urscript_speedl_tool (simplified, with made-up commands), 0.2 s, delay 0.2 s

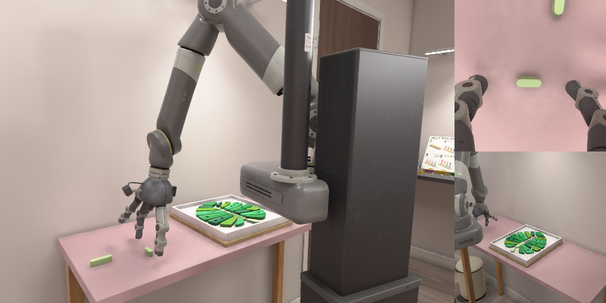R -225 353 833, -16 98 -8, -66 -5 75, 101, tips 0 -67 183, 30 125 156, 0 57 185, -30 127 155. Base. Camera 1259, 0 12 99, 100 -1 0

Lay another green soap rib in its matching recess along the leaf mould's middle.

speedl(in_tool([0.000, 0.000, 0.000, 0.00, 0.00, 0.00]), a=5)
rq_move(121)
set_thumb([0.000, 0.027, -0.004])
set_index([0.000, 0.000, 0.000])
set_middle([0.000, -0.015, -0.001])
set_ring([0.000, 0.000, 0.000])
set_base([0.000, 0.000, 0.00])
